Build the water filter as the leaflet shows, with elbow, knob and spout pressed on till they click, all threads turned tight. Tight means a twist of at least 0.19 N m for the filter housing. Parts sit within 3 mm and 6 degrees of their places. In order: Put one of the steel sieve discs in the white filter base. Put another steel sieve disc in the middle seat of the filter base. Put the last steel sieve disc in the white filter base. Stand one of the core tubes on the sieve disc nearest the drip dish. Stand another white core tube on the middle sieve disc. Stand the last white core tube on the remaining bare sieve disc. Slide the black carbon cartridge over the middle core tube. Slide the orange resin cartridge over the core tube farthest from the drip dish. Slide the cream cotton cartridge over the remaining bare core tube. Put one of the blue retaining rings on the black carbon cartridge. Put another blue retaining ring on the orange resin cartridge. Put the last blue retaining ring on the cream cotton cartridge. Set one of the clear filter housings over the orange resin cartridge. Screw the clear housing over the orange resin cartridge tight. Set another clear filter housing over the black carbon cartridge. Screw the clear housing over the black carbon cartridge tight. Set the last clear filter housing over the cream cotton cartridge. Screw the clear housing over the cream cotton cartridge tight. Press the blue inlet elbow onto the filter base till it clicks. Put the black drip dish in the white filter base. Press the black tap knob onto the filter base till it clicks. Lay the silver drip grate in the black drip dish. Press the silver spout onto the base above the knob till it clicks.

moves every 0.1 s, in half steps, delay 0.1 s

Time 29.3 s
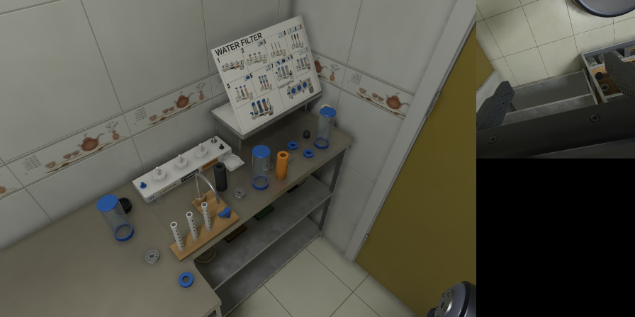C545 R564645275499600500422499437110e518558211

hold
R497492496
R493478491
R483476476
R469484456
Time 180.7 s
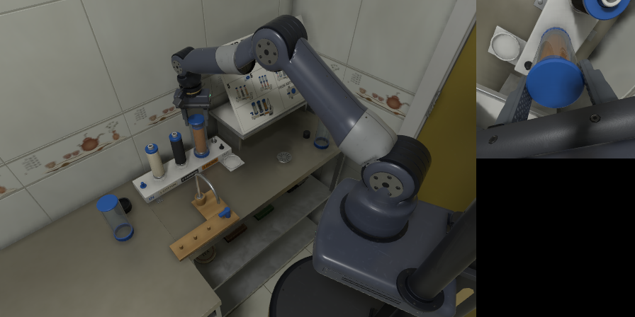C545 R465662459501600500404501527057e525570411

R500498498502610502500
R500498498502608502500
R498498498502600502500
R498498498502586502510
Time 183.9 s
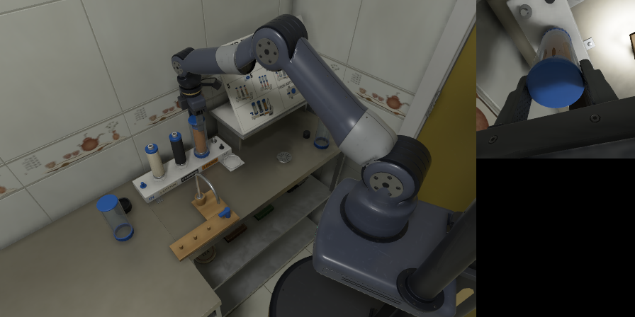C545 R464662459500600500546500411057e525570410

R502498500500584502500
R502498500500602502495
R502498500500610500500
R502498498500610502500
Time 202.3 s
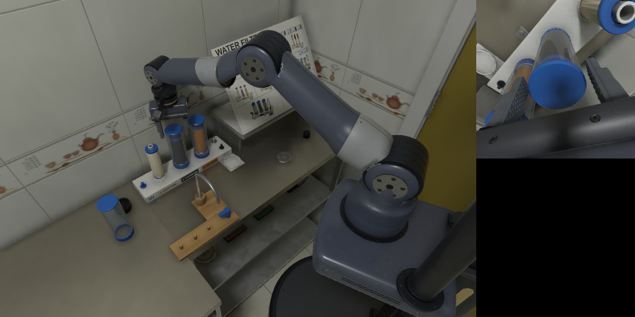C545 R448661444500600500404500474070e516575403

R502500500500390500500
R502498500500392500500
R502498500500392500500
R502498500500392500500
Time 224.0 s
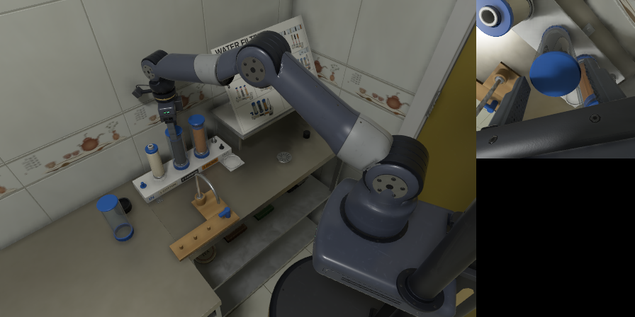C545 R447656445501600498484502599067e516576404

R489462474500476498500
R482468464502468496500
R479478455502464496500
R478484451502464496515
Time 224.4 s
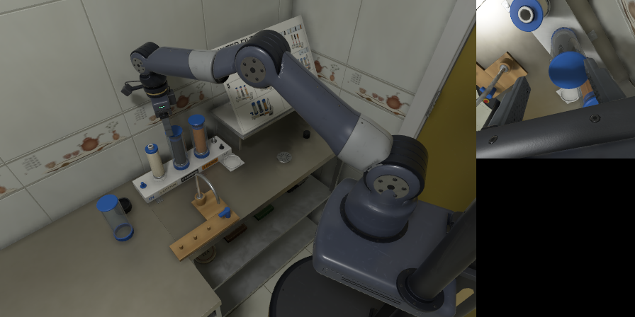C545 R443648437504600500461501592067e515574399

R478490451502466496500
R478494451502466496500
R478496451502466498500
R478496449502464498500
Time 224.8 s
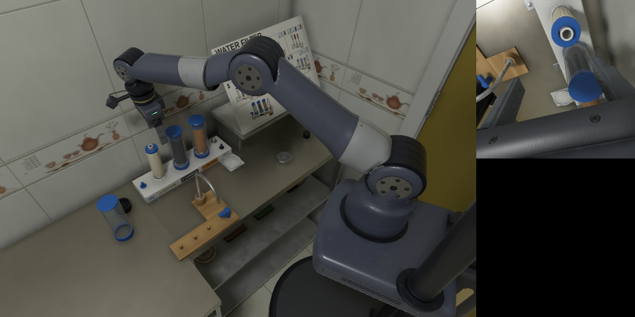C545 R438647426506600503439501579082e512574393

R478498449502464498500
R478500451502466498500
R478502451502464498500
R478502451502464498500
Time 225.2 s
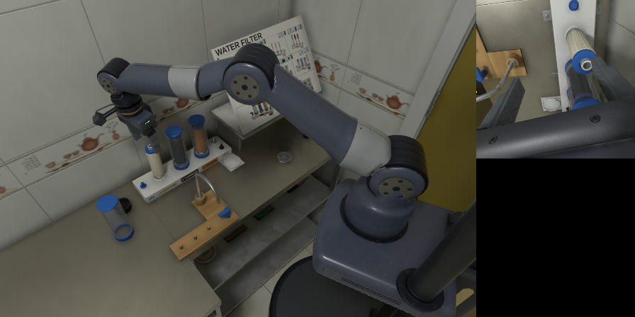C545 R432647415506600507419501559082e509575386

R478502451504466498500
R478502451504466498500
R476504453502466498500
R476504453502464498500
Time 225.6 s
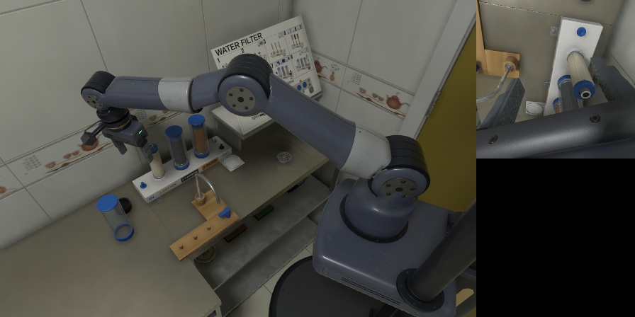C545 R427648406505599510408501539082e506577382

R476506451504464500500
R476506451504466500500
R478508453504466500500
R475510455504464500500
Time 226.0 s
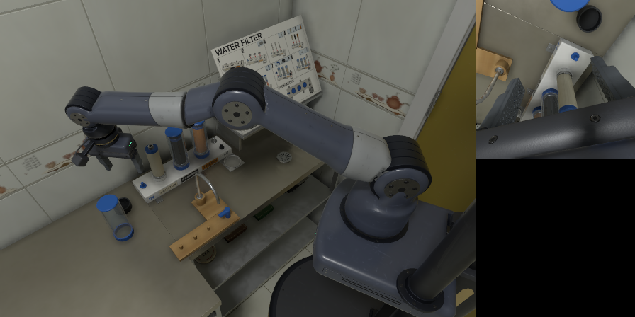C545 R421650395503599514401501513082e503581375

R476510453504464500500
R475512455504466500500
R475516457504466500500
R475520461502466502500
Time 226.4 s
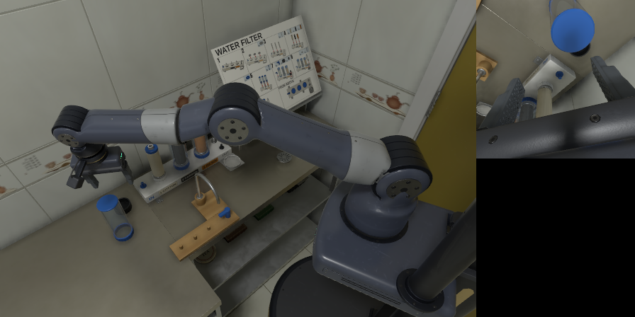C545 R415652385498598517401501486082e501585369

R476528467502468502500
R481528477502472502500
R487524490502478502500
R496516500502488500500
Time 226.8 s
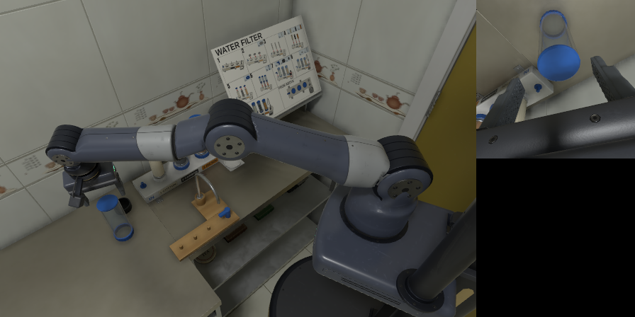C545 R410659378493598518407500463082e498591365

R500508502502494500500
R500502502500496500500
hold
hold
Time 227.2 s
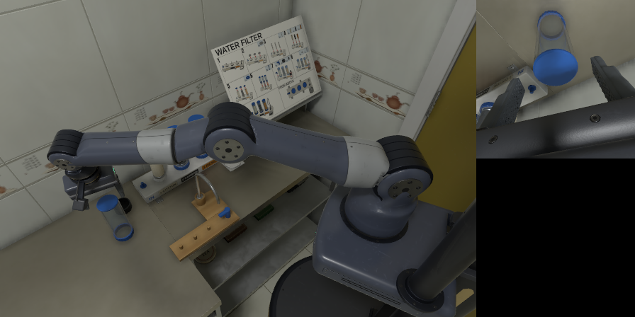C545 R409661379492598518409501458082e498593365

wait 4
R504498502
hold
hold
hold
R502510502
R501522506500502502500
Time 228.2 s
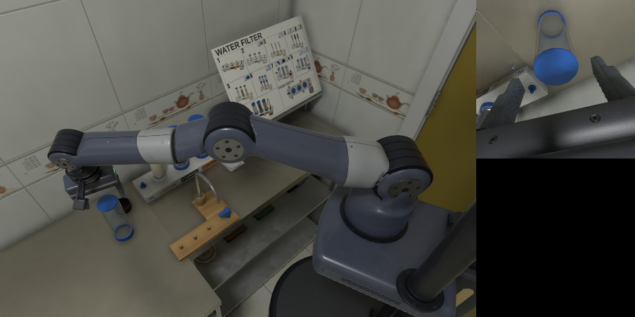C545 R409661379492598518409500459082e497594365

R501534508
R501538510
R501532508
R499520506
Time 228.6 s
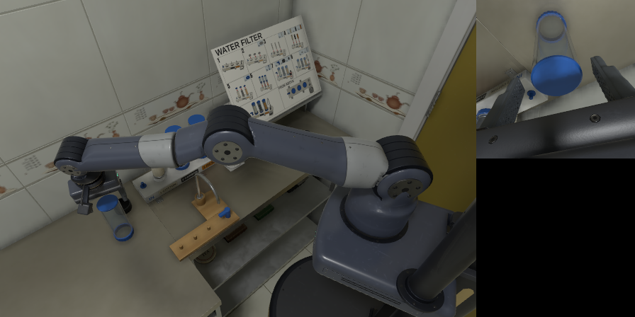C545 R409669381492598518409500460082e497597366

R502508502
hold
hold
R502498500500500500462
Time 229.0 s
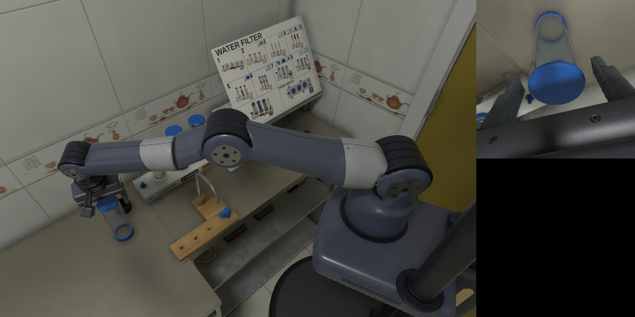C545 R408671381492598518409500460082e496598367

hold
hold
hold
hold
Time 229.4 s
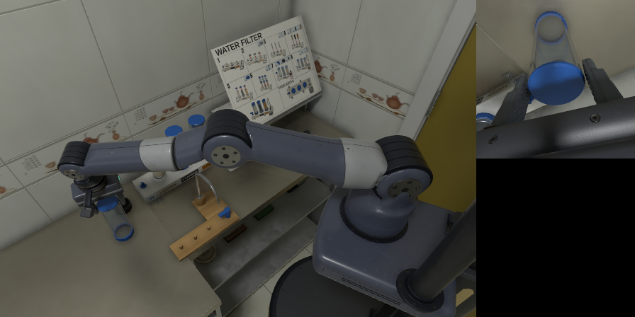C545 R408671381492598518409500460059e496598367

hold
R504496500
R504484498500498502500
R504468498500494502500
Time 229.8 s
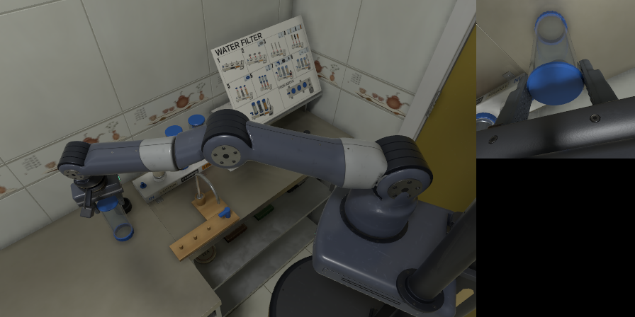C545 R408671381492598518409500459057e496598367

R510450503500482500500
R517438512500472500500
R519430525500466500500
R522432533500466500500
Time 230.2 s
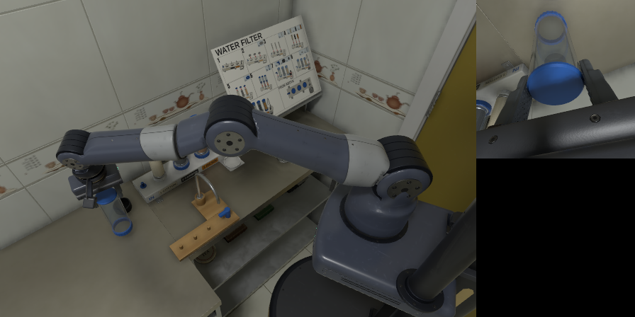C545 R411660382489598517416499445057e501584368

R523438541500466500500
R525440543500464500500
R524440547500464500500
R524442549500466500500
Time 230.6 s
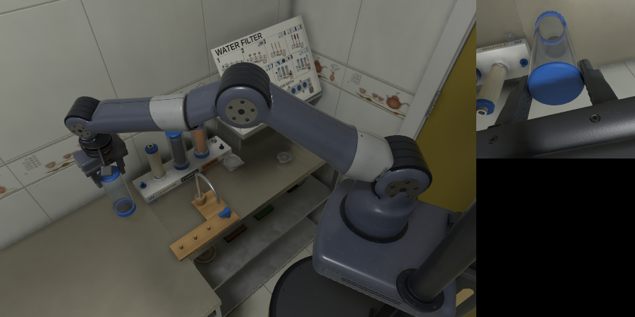C545 R415646391484598513434499425057e508572374

R524446551502466498500
R524446551502464500500
R524448551500464500500
R526448554500464500500
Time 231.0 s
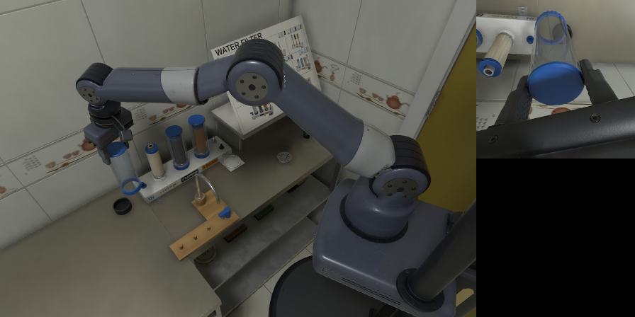C545 R420635402482598508456500410057e513566380

R523450555500464500500
R526452554500466500500
R525454557500464500500
R525458559502464500500
